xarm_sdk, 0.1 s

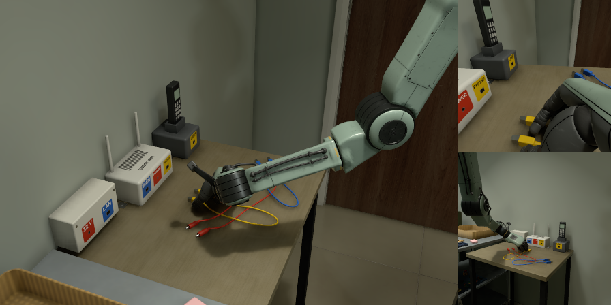R 623 98 800, 61 -2 -79, -4 -100 0, 9, tips 20 36 149, 21 76 150, 8 53 90, -13 48 80. Base. Camera 133 1035 1608, 34 -78 -53, -92 -40 0
arm.set_servo_cartesian([622.5, 97.6, 799.7, -180.0, -37.9, -2.3])
arm.set_gripper_position(70)
arm.move_thumb(19.5, 35.8, 148.8)
arm.move_index(20.8, 75.8, 149.6)
arm.move_middle(7.7, 52.9, 89.8)
arm.move_ring(-13.4, 48.2, 79.8)
base.move(0.0, 0.0, 0.0)

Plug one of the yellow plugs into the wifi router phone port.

arm.set_servo_cartesian([623.4, 97.5, 796.6, -179.9, -37.8, -2.3])
arm.set_gripper_position(73)
arm.move_thumb(19.6, 35.6, 148.8)
arm.move_index(20.4, 76.5, 149.7)
arm.move_middle(7.6, 52.8, 89.7)
arm.move_ring(-13.4, 47.9, 80.2)
